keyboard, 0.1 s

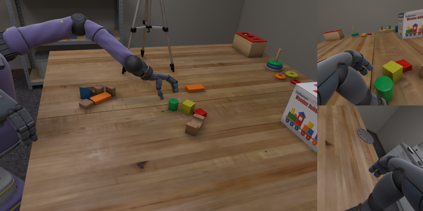R -315 378 439, 0 100 0, 88 0 -47, 83, tips 17 -11 104, 26 92 107, 7 92 107. L 78 532 921, 44 84 -33, -77 15 -63, 62, tips 17 -2 106, 26 -80 107, 7 -80 107. Camera 603, 4 55 84, 100 -6 0

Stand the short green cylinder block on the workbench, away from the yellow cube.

L> d5 f9 s3 x6 thumb 0 -2 0 index 0 2 0 middle 0 2 0
